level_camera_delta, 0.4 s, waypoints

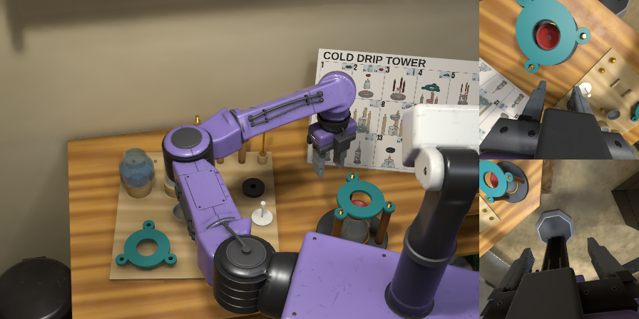R 444 968 778, 0 100 0, 96 0 -28, 94. L 221 1168 1047, 4 100 -6, -86 0 -50, 44. Base. Camera 1377, 2 74 67, 100 -2 0

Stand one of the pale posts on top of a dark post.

R500499501 L430500570495388493497 B500500500
